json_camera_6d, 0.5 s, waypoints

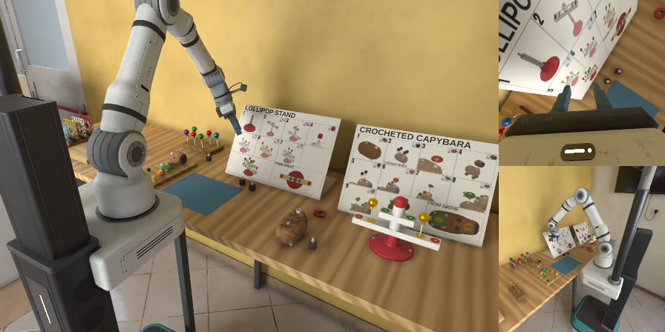R -44 -143 1327, 39 82 41, 6 42 -90, 43. Base. Camera 631, -1 -91 -43
{"arm": {"position": [-0.044, -0.143, 1.327], "rotation": [0.917, -0.382, -0.114, 0.063, 0.423, -0.904], "gripper": 0.043}, "base": [0.000, 0.000, 0.000]}

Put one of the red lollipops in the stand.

{"arm": {"position": [-0.143, -0.194, 1.478], "rotation": [0.897, -0.425, -0.122, 0.075, 0.418, -0.905], "gripper": 0.043}, "base": [0.000, 0.000, 0.000]}
